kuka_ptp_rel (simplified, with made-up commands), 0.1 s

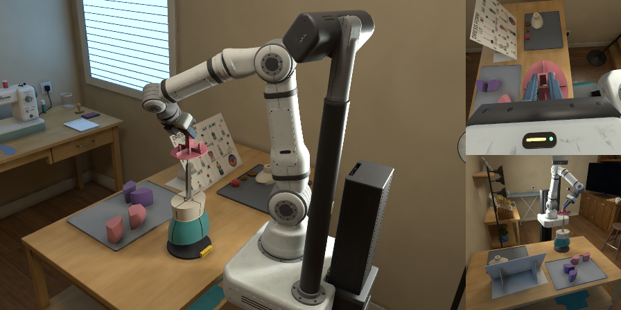R joints -14 5 113 -42 81 121, 456 -54 464, -4 -70 -72, -100 5 1, 16. Torso joints 599. Base. Camera -305 964 977, 46 -78 -42, -86 -52 4

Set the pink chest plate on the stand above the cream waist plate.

PTP_REL {A1 -0.03, A2 0.12, A3 -0.18, A4 0.01, A5 0.07, A6 -0.03}
GRIP(9.3)
